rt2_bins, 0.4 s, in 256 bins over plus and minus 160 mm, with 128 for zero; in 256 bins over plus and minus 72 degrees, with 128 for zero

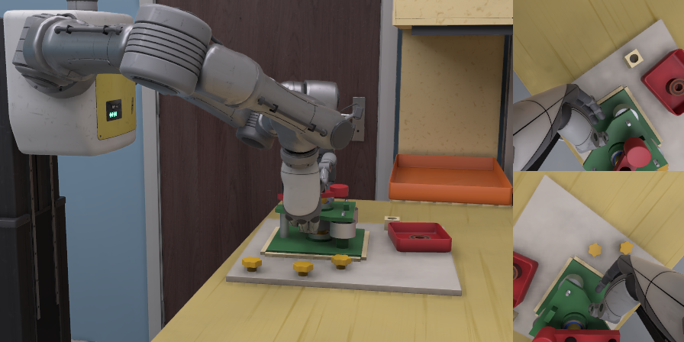R 545 -91 89, 3 85 -53, -2 -53 -85, 12, tips 15 31 134, 16 71 136, 7 47 79, -11 43 71. L 547 67 89, 3 -85 -53, 2 -53 85, 23, tips 15 -31 134, 26 -71 136, 7 -71 135, -11 -43 71. Base. Camera 675 -1395 411, -18 97 -18, 98 18 0

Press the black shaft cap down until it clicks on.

0 128 128 135 128 128 128 222 128 127 129 128 129 127 128 128 128 128 128 128 128 128 135 128 128 128 183 127 130 129 128 126 128 128 126 129 128 128 128 128 128 128
